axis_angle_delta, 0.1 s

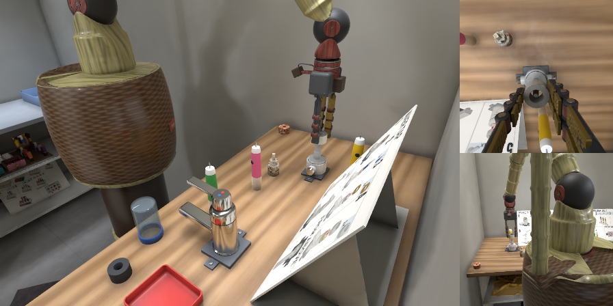R 669 -101 133, -1 0 -100, 52 85 0, 41. Base. Camera 515 -840 477, -13 87 -48, 99 11 -6

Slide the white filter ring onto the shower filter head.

position: 0.0 0.0 -2.3; rotation: -0.07 -0.99 0.08 0.2; gripper: 3.6
base: 0.0 0.0 0.0
